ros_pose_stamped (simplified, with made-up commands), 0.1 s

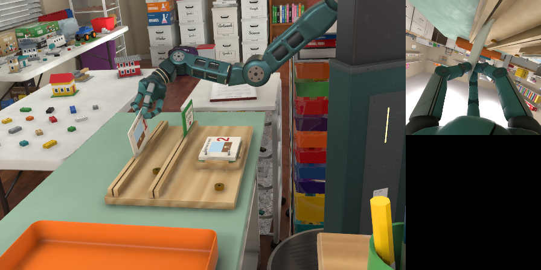R 150 613 908, -83 38 -40, -48 -87 16, 4, tips 0 -13 153, 7 4 152, -8 4 153. Base. Camera -1093 686 1340, 90 -18 -39, -23 -97 -8
pose: {position: {x: 0.1496, y: 0.6127, z: 0.9077}, orientation: {x: -0.800, y: 0.249, z: 0.542, w: 0.071}}
gripper: {position: 0.0035}
thumb: {thumb_x: 0.0000, thumb_y: -0.0132, thumb_z: 0.1528}
index: {index_x: 0.0069, index_y: 0.0040, index_z: 0.1521}
middle: {middle_x: -0.0077, middle_y: 0.0045, middle_z: 0.1528}
base: {forward: 0.0000, left: 0.0000, turn_left: 0.000}

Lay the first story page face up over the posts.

pose: {position: {x: 0.1442, y: 0.6153, z: 0.9169}, orientation: {x: -0.769, y: 0.240, z: 0.588, w: 0.076}}
gripper: {position: 0.0000}
thumb: {thumb_x: 0.0000, thumb_y: -0.0101, thumb_z: 0.1512}
index: {index_x: 0.0061, index_y: 0.0031, index_z: 0.1515}
middle: {middle_x: -0.0050, middle_y: 0.0026, middle_z: 0.1512}
base: {forward: 0.0001, left: 0.0000, turn_left: 0.000}
